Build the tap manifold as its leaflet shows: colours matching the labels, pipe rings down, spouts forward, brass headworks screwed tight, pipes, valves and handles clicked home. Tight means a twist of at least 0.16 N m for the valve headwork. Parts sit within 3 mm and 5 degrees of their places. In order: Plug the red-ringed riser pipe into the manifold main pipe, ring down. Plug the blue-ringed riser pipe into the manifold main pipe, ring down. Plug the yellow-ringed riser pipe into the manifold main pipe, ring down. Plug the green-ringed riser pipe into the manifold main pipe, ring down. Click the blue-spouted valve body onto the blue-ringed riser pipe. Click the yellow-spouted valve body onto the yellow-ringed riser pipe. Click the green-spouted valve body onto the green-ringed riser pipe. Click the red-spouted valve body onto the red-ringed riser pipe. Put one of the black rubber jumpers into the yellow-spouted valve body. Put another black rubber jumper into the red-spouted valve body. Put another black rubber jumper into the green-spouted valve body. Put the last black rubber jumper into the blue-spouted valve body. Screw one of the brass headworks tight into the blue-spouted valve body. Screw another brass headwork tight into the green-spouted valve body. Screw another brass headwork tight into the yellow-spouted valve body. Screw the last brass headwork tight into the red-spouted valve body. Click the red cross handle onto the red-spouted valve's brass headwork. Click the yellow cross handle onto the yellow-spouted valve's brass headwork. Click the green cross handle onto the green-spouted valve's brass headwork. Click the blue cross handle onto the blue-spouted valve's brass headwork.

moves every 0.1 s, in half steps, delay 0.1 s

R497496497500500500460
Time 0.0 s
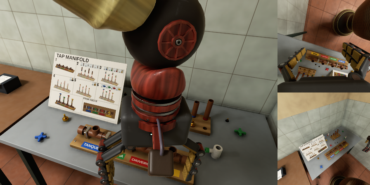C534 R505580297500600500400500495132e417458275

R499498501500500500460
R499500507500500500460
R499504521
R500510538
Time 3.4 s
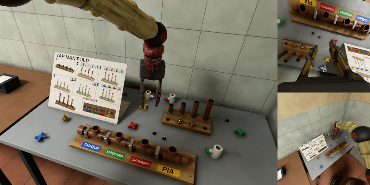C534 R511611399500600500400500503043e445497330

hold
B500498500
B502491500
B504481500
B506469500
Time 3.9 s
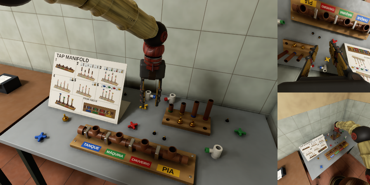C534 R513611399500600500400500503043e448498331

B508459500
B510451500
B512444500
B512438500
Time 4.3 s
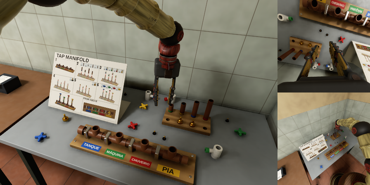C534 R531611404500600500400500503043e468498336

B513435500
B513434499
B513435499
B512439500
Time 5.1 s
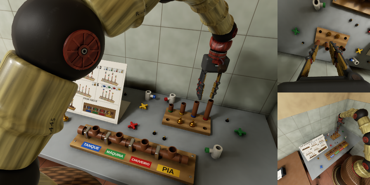C534 R580611416500600500400500503043e514497348

B504481500
hold
hold
hold
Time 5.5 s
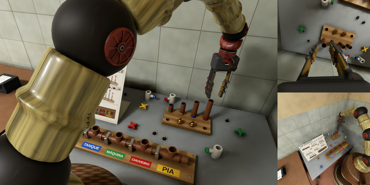C534 R586611418500600500400500503043e518497349

hold
hold
R501498499
R498496496
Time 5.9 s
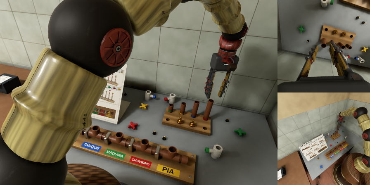C534 R586611418500600500400500503043e519498349

R496500496
R496508496
R497516497
R499518499
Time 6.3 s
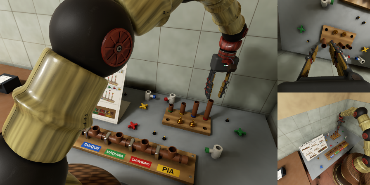C534 R585613417500600500400500503043e519498349

R500512497
R497504497
R497498497
R497496497
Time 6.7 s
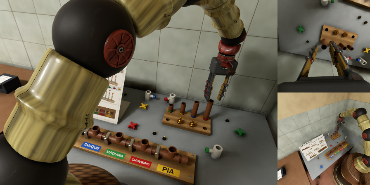C534 R586616417500600500400500503043e520499350

hold
hold
R497504503
R497514506500500500492
R496530507
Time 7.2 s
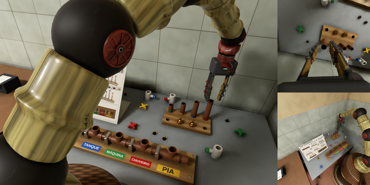C534 R585617418500600500400500503043e520501351

R497540506
R499536501
R499522499
R499506499
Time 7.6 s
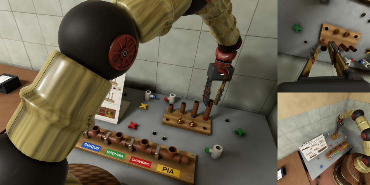C534 R586625419500600499400500503035e522505353

hold
R497496497
R497494497500500500464
hold
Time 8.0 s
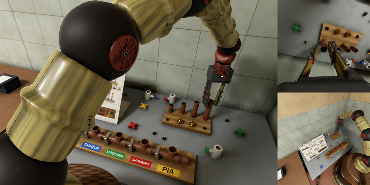C534 R585625419500600499400500503035e521505353

hold
hold
hold
hold
hold
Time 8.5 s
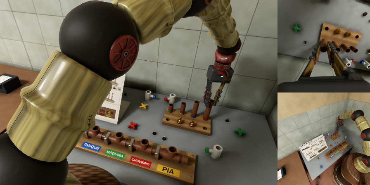C534 R585625419500600499400500503023e521505353

hold
hold
hold
hold
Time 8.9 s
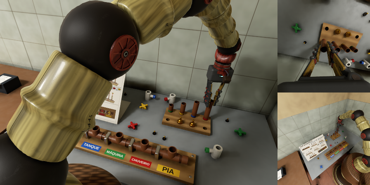C534 R585625419500600499400500503022e521505353

hold
R499492499
R499484499
R499468499
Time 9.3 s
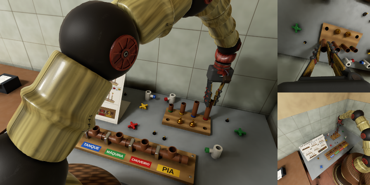C534 R585624419500600499400500503022e521505352

R494452495
R477440484
R455436469500502500500
R433442458500504500500
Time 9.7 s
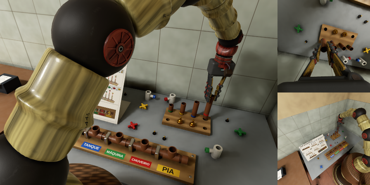C534 R581614417500600500400500503022e517495348

R417452448500504500500
R408466443499504501500
R405470440
R405476440499504501500
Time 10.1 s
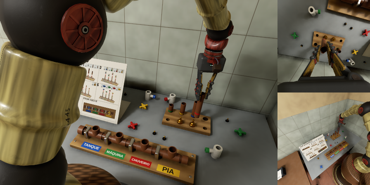C534 R564607406501600500400501506022e504480339

R404478439499504501500
R404480439499504501500
R404480439
R404480439497504503500
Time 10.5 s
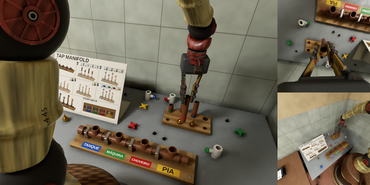C534 R544603393501600501400501509022e491469328

R404480439
R403482440499504501500
R404482439499504501500
R407482442500504503500
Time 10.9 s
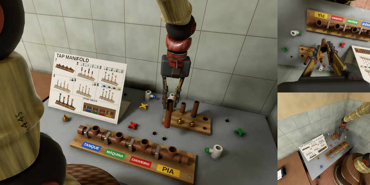C534 R524600381501600500401501512022e478462316

R411486443
R423492451499502501500
R436498460
R459508476
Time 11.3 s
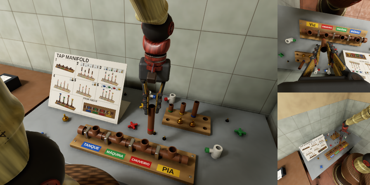C534 R508598371501600500401501513022e469458306

R481516488
R497516497
R501510499
R500502497
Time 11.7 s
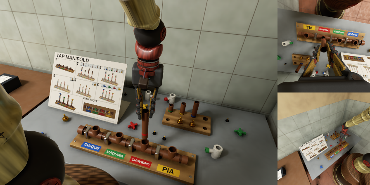C534 R506602370500600500401500513022e469458307

hold
hold
hold
hold
